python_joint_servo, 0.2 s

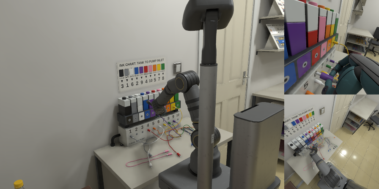R joints -12 16 -18 117 103 -32 -19, 538 -135 177, 61 -2 -80, 3 -100 5, 2, tips 15 28 91, 16 46 92, 5 38 53. Torso joints 531. Base. Camera -467 707 696, 79 -56 -26, -59 -81 -5
arm.servo_j([-0.217, 0.271, -0.315, 2.045, 1.790, -0.564, -0.338])
arm.gripper.move(0.002)
arm.move_thumb(0.015, 0.028, 0.091)
arm.move_index(0.016, 0.046, 0.092)
arm.move_middle(0.005, 0.038, 0.053)
torso.move(0.531)
base.move(0.000, 0.000, 0.000)

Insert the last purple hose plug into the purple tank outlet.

arm.servo_j([-0.177, 0.350, -0.299, 1.928, 1.888, -0.533, -0.384])
arm.gripper.move(0.000)
arm.move_thumb(0.018, 0.050, 0.077)
arm.move_index(0.020, 0.026, 0.076)
arm.move_middle(0.005, 0.037, 0.053)
